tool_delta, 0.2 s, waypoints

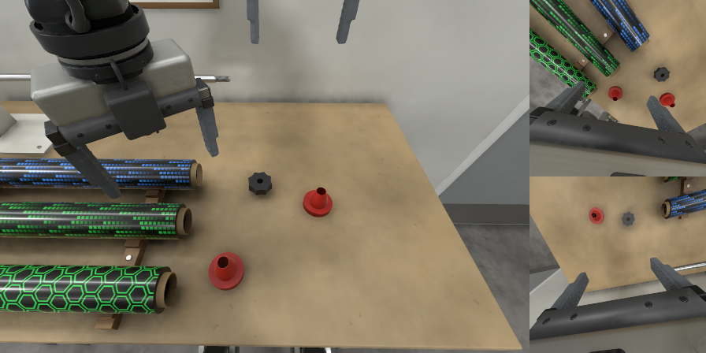R 47 120 355, 0 100 0, -100 0 0, 110. L -120 203 184, 0 100 0, 84 0 54, 110. Base. Head 0 51. Camera 388, 0 78 63, 100 0 0

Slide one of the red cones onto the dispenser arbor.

R559472568500500500475 L474503514500500468475 B500500500 E500500
